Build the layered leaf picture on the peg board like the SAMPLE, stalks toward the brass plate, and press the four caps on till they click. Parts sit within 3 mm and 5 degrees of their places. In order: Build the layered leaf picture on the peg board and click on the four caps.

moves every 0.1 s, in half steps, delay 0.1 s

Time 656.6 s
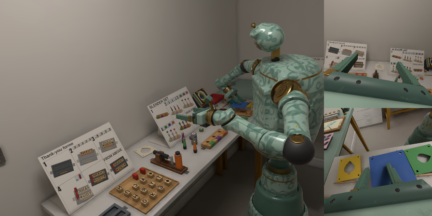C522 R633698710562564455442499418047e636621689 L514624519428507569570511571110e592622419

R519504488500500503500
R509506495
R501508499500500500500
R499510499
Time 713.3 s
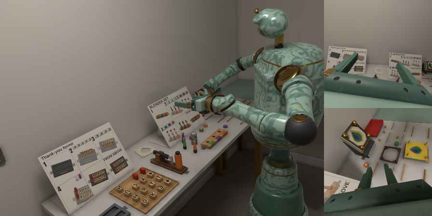C522 R573673686510570571599500486034e625616686 L513609519428507569570511571110e592606420

R473490489500476500500
R482492492500484500500
R490496496499492501500
hold
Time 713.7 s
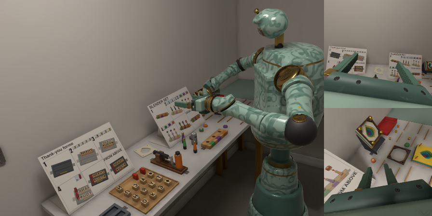C522 R567671683497570571600500504034e625617685 L514609519428507569570511571110e592606420

R501500501500498500500
hold
R501500499
hold
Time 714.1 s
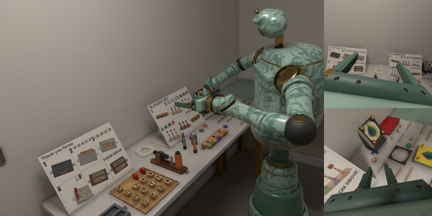C522 R566671683495570571600500506034e626616686 L513609519428507569570511571110e592606420

hold
B502504502
B506512505
B511521509
